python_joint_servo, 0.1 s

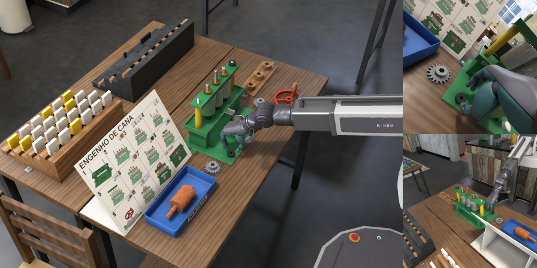R joints -9 73 101 -10 -37 17, 709 97 55, 0 0 -100, 100 -3 0, 38, tips 15 21 122, 24 74 123, 6 74 123, -9 32 79, -18 32 70. Torso joints 707. Base. Camera 215 1208 1324, 35 -62 -70, -87 -49 0
arm.servo_j([-0.153, 1.270, 0.101, -0.178, -0.641, 0.290])
arm.gripper.move(0.038)
arm.move_thumb(0.015, 0.021, 0.122)
arm.move_index(0.024, 0.074, 0.123)
arm.move_middle(0.006, 0.074, 0.123)
arm.move_ring(-0.009, 0.032, 0.079)
arm.move_little(-0.018, 0.032, 0.070)
torso.move(0.707)
base.move(0.000, 0.000, 0.000)

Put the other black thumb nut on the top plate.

arm.servo_j([-0.151, 1.234, 0.107, -0.190, -0.607, 0.305])
arm.move_middle(0.007, 0.075, 0.123)
arm.move_ring(-0.009, 0.032, 0.078)
